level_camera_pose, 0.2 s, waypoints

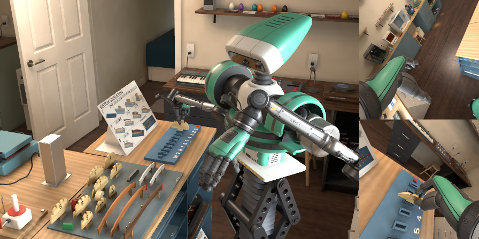R -3 980 2125, 3 100 2, 41 -3 91, 1, tips 15 37 124, 24 53 126, 6 55 125, -11 43 56, -22 42 51. L 102 588 928, 1 100 0, 82 -1 57, 96, tips 15 12 123, 21 -106 124, 4 -106 125, -12 -107 122, -28 -104 102. Base. Camera 1074, 0 42 91, 100 1 0
R499745781503600502541497591001t500500500i500500500m500500500r500500500l500500500 L526647482501600500582499557096t500500500i500500500m500500500r500500500l500500500 B500500500

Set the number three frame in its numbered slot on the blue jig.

R499746781503600502542497591000t502512496i498492497m500495498l501499500
